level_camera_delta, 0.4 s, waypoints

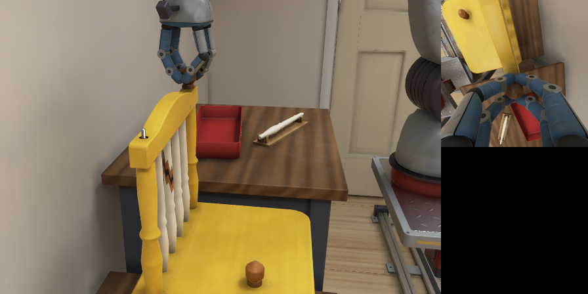R -61 181 844, 0 100 0, -93 0 37, 0, tips 19 -6 144, 18 8 146, -18 7 144, -18 -7 146. Base. Camera 1191, 0 36 93, 100 0 0

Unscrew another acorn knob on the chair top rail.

R500499500500394500500t499511494i500479489m500483491r500522488 B500500500
